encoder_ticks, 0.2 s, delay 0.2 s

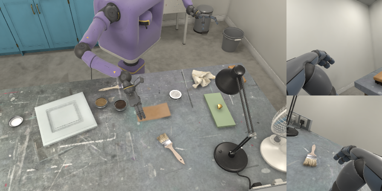R joints 40 77 -51 91 31 -43 90, 531 -576 1022, 38 7 -92, 65 -73 21, 83, tips 16 -14 103, 26 95 105, 7 95 105. L joints 22 82 -48 122 154 38 -37, 493 367 1076, 66 -39 -64, -74 -47 -48, 83, tips 17 15 102, 26 -96 105, 7 -96 105. Torso joints 439. Camera 1020 -1233 2010, -40 56 -73, 81 58 -1
2498,2925,1470,3082,2403,1553,3075,83,16,-14,103,26,95,105,7,95,105,2303,2977,1499,3442,3795,2485,1623,83,17,15,102,26,-96,105,7,-96,105,439

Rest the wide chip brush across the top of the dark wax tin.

2503,2908,1476,3071,2385,1536,3089,83,16,-14,103,26,96,105,7,95,105,2303,2978,1499,3442,3795,2485,1623,83,17,15,102,26,-96,104,7,-96,105,439
